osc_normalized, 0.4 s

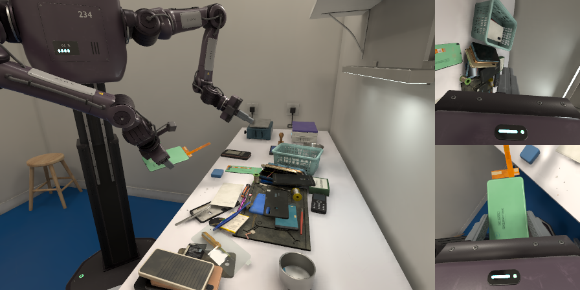R 233 208 902, -55 48 -68, 82 18 -54, 72. L 223 592 987, 60 62 -51, 36 37 86, 0. Camera 1027 4 1214, -84 44 -32, 48 88 -3

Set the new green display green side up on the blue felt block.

[-0.209, -0.104, -0.062, 0.000, 0.000, 0.000, 0.00, 0.298, -0.199, -0.048, 0.174, 0.191, -0.253, 0.69]
